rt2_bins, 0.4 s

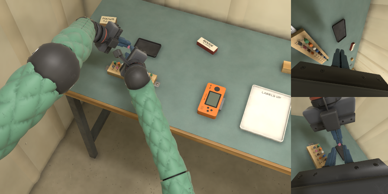R 1010 104 144, 77 49 -41, 61 -37 70, 22. L 1060 143 122, 50 -51 -70, 61 -37 70, 2. Camera 231 -315 1206, 49 23 -84, 39 -92 -3

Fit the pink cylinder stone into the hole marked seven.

0 140 137 123 117 132 116 203 128 128 128 128 128 128 247
